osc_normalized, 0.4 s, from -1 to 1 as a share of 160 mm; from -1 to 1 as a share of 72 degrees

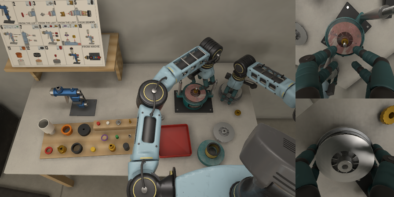R 592 -166 32, 0 0 -100, -87 50 0, 104, tips 19 -60 132, 19 61 132, -19 60 132, -19 -59 132. L 563 8 163, 0 0 -100, 79 61 0, 30, tips 18 23 131, 19 -23 131, -19 -23 131, -19 23 131. Base. Camera -10 200 1032, 49 5 -87, 2 -100 -4

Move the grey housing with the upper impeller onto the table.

[-0.005, -0.001, -0.056, 0.000, 0.000, 0.000, -0.60, -0.006, 0.000, 0.000, 0.000, 0.000, 0.000, 0.000, 0.006, 0.000, 0.000, 0.000, -0.006, 0.002, -0.001, -0.133, 0.000, 0.000, 0.000, 0.46, 0.000, 0.000, 0.000, 0.000, 0.000, 0.000, 0.000, 0.000, 0.000, 0.000, 0.000, 0.000, 0.000, 0.000, 0.000]
